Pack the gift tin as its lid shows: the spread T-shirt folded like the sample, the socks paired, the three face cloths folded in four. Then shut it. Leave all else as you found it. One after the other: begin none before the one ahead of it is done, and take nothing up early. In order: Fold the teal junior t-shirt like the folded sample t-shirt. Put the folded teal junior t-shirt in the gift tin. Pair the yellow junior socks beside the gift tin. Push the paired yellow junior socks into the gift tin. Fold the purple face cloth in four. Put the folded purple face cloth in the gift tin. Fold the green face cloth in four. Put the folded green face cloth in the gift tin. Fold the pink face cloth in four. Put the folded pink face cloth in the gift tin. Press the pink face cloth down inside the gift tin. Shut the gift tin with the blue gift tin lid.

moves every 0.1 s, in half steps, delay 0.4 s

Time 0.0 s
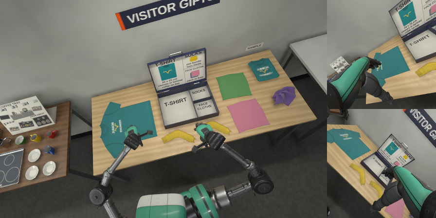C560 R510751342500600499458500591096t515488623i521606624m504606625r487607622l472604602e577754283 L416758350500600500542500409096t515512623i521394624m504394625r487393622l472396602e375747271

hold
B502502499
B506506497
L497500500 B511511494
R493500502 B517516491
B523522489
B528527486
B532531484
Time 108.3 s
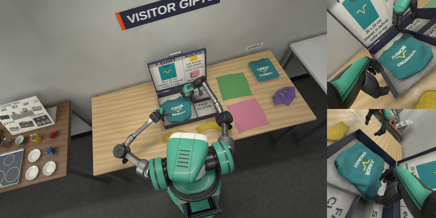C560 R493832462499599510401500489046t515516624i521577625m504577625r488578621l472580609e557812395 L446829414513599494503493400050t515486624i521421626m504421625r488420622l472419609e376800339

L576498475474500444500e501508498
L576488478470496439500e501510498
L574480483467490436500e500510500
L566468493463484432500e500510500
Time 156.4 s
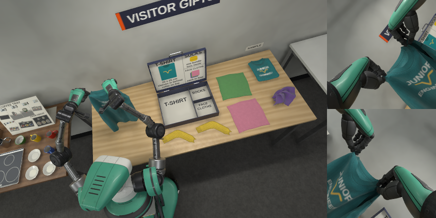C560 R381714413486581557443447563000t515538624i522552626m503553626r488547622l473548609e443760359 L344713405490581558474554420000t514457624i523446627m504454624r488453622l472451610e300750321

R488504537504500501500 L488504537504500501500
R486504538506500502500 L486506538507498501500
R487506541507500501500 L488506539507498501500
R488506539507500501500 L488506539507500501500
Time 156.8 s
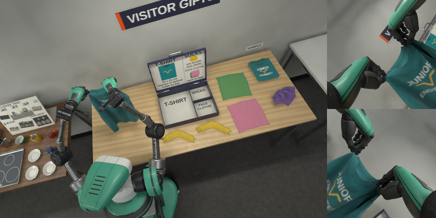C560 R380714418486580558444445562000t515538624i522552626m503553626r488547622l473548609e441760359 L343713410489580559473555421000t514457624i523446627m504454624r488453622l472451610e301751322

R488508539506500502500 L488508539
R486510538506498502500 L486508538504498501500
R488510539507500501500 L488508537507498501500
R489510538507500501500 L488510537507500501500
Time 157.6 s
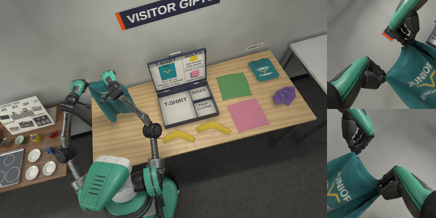C560 R374717435484575564444439557000t515538624i522552626m503553626r488547622l473548609e437763361 L337717427487575565474561425000t514457624i523446627m504454624r488453622l472451610e304755327

R488522542507500501500 L488522542507500501500e501508506
R488524539507500501500 L486522538509500502500e499514510
R487526534509500502500 L487526534509500502500
R491528529509500502500 L490528531507500501500
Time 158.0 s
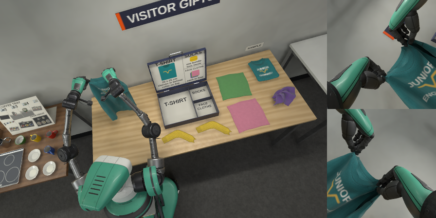C560 R371721444483571568445436553000t515538624i522552626m503553626r488547622l473548609e434766362 L334721436486571569473564428000t514457624i523446627m504454624r488453622l472451610e305758329

R495530525509502502500 L494528523507500501500
R497530516 L497530516507500501500
R498534509504500501500 L498534509
R498536506 L496536505
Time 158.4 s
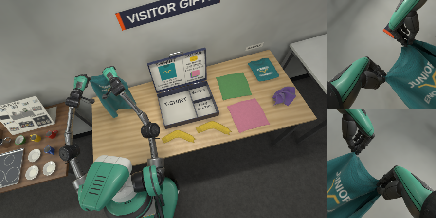C560 R369726452482567572445433550000t515539624i522552626m503553626r488547622l473548609e433770363 L332726444486567572472567432000t514457623i523446627m504454624r488453622l472451610e305762331

R499536504e520526507 L497534503
R499530502 L500530503
R501522498 L501522498
R500518497 L501520498
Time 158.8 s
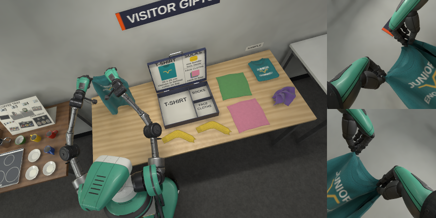C560 R368734455482565574446430547000t515539624i522552626m503553626r488547622l473548609e436777366 L331734446485565575472569434000t514457623i523446627m504454624r488453622l472451610e300767332

R501508498
hold
hold
hold
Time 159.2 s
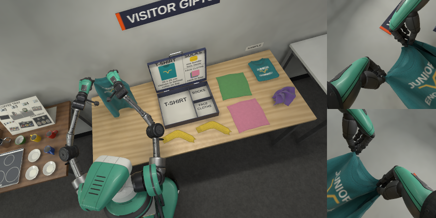C560 R368739455482565574446430547000t515539624i522552626m503553626r488547622l473548609e438781366 L331739447485565575472570434000t514457623i523446627m504454624r488453622l472451610e298770332

hold
hold
R498498499 L498498499
hold
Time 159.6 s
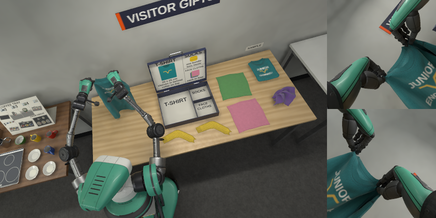C560 R368740455482565574446430547000t515539624i522552626m503553626r488547622l473548609e439781366 L331739447485565575472569434000t514457623i523446627m504454624r488453622l472451610e298770332

R498498499
L500498497
hold
hold
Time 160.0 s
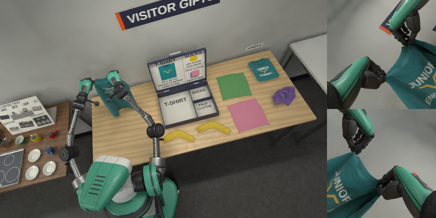C560 R368739455482565574446430547000t515539624i522552626m503553626r488547622l473548609e439781366 L331739447485565574472569434000t514457623i523446627m504454624r488453622l472451610e297770332

hold
hold
hold
hold
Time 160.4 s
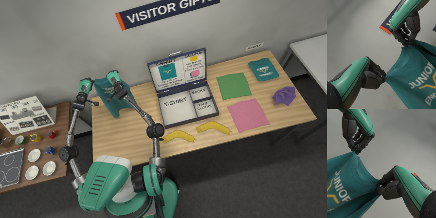C560 R368739455482565574446430547000t515539624i522552626m503553626r488547622l473548609e438781366 L331739447485565575472569434000t514457623i523446627m504454624r488453622l472451610e297770332

hold
hold
hold
hold
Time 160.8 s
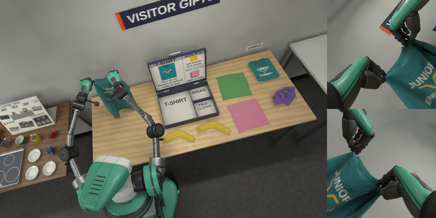C560 R368739455482565574446430547000t515539624i522552626m503553626r488547622l473548609e438781366 L331739447485565574472569434000t514457623i523446627m504454624r488453622l472451610e297770332

hold
hold
hold
hold
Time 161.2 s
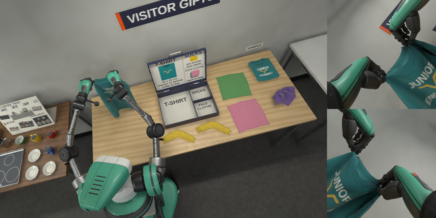C560 R368739455482565574446430547000t515539624i522552626m503553626r488547622l473548609e438781366 L331739447485565574472569434000t514457623i523446627m504454624r488453622l472451610e297770332

hold
hold
hold
hold
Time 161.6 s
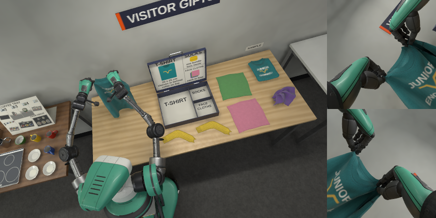C560 R368739455482565574446430547000t515539624i522552626m503553626r488547622l473548609e438781366 L331739447485565575472569434000t514457623i523446627m504454624r488453622l472451610e297770332

hold
hold
hold
hold
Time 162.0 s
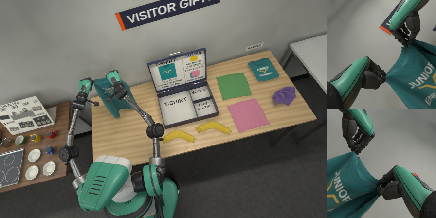C560 R368739455482565574446430547000t515539624i522552626m503553626r488547622l473548609e438781366 L331739447485565575472569434000t514457623i523446627m504454624r488453622l472451610e297770332

hold
hold
hold
hold
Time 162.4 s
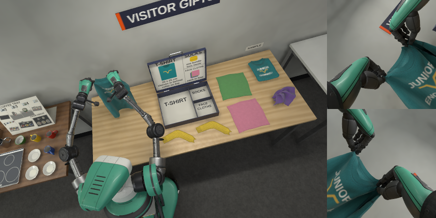C560 R368739455482565574446430547000t515539624i522552626m503553626r488547622l473548609e438781366 L331739447485565575472569434000t514457623i523446627m504454624r488453622l472451610e297770332

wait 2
R501504493498500499500 L501504493499500502500
R503510487496500499500 L503510487497500500500
R505516478493500499500 L504516480494500498500
R506520474493500499500 L506522474491500498500
R506524468491500498500 L506526468490500499500
R508528465490500497500 L508528465488500498500
R507530464490500497500 L507528464490500497500
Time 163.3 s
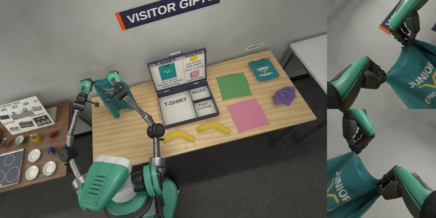C560 R368741453482566573446432549000t515539624i522552626m503553626r488547622l473548609e440783367 L331741445485566574472569433000t514457623i523446627m504454624r488453622l472451610e295771331

R508532465490500497500 L508530465490500497500
R505530465488500498500 L508532465488500498500e477504484
R507530467488500498500 L508530465490500499500
R507530464491500498500 L507530464491500498500
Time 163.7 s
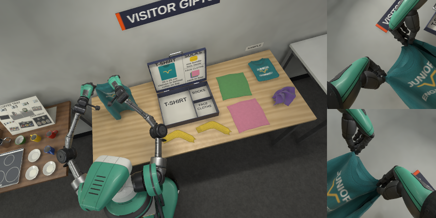C560 R370747446483571568445436553000t515539624i522552626m503553626r488547622l473548609e444787367 L333747438486571569473564428000t514457623i523446627m504454624r488453622l472451610e290774329

R508532465491500498500 L508532465491500498500
R507532467490500497500 L507530467491500498500
R507532467490500497500 L507532467488500498500
R508530465491500498500 L507532467488500498500
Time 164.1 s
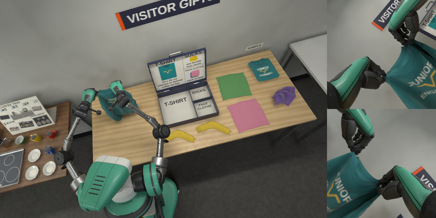C560 R371754439484576563444440558000t515539624i522552626m503553626r488547622l473548609e448791367 L334754431487576564474560424000t514457623i523446627m504454624r488453622l472451610e286775326

R508530465491500498500 L508532465491500498500
R507530467490500497500 L507532467491500498500
R506532468488500498500 L507532467488500498500
R506532468488500498500 L507532467488500498500
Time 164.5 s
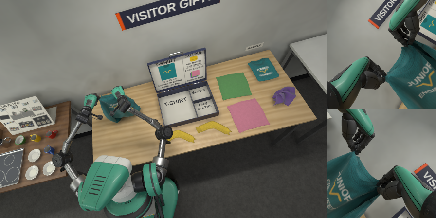C560 R373761432485580559443445561000t515539624i522552626m503552626r488547622l473548609e452795367 L336761423488580559475555420000t514457624i523446627m504454624r488453622l472451610e282778324

R507534467490500497500 L508532468488502498500
R507534467490498497500 L507532470488502498500
R506532468488498498500 L506534468488500498500e486502486
R507532470487500497500e517508496 L507534467490500497500
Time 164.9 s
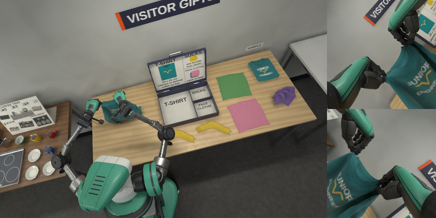C560 R375768424486584553443450565000t515539624i522552626m503552626r488547622l473548609e455799366 L337768416489584553476550417000t514457624i523446627m504454624r488453622l472451610e279780321

R507534470488500495500 L506532468490500497500
R506532468490500497500 L507532470488500498500
R506536468488500498500 L507536470488500498500
R506530474491500498500 L506530474490500499500
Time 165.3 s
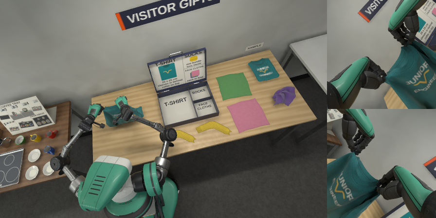C560 R376776417487588546442456568000t515539624i522552626m503552626r488547622l473548609e458802365 L339776409491588547476544413000t514457624i523446627m504454624r488453622l472451610e276781319

R505524478491500498500 L505524478491500498500
R504516483494500498500 L504518483494500498500
R503512487496500499500 L503512487496500499500
hold
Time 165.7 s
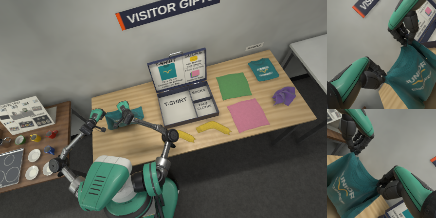C560 R378783411489591539441462571000t515539624i522552626m503552626r488547622l473548609e461805364 L341783402493591540477538410000t514457624i523446627m504454624r488453622l472451610e274783317

L501502498
R500500500498500499500
hold
hold
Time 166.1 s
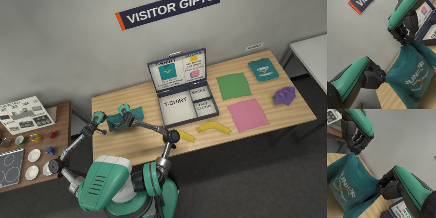C560 R378787407490593536441465573000t515539624i522552626m503552626r488547622l473548609e462806363 L341786399494593537477534409000t514457624i523446627m504454624r488453622l472451610e274784316

hold
B498500500
B489500501
B474499501
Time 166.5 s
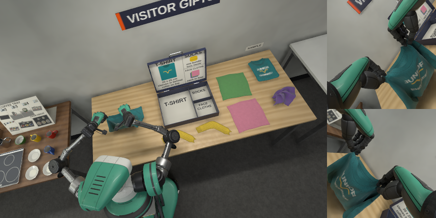C560 R378787407490593535440466573000t515539624i522552626m503552626r488547622l473548609e462806363 L341787399494593536477534409000t514457624i523446627m504454624r488453622l472451610e274784316

B460498502
B451497502
B450497502
B457497502
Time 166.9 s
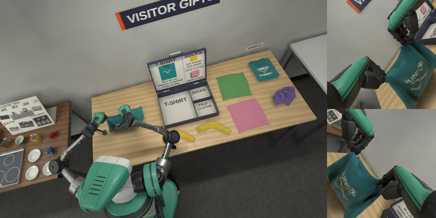C560 R379788404491593535440467573000t515539624i522552626m503552626r488547622l473548609e463806358 L342788396494593536477533409000t514457624i523446627m504454624r488453622l472451610e275784311

B471498502
hold
hold
hold
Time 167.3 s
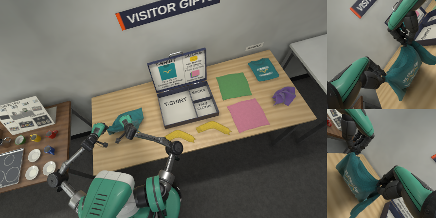C560 R384786382490593536440466572000t515539624i522552626m503552626r488547622l473548609e468806340 L347786373493593537478535409000t514457624i523446627m504454624r488453622l472451610e280784291

hold
hold
hold
hold
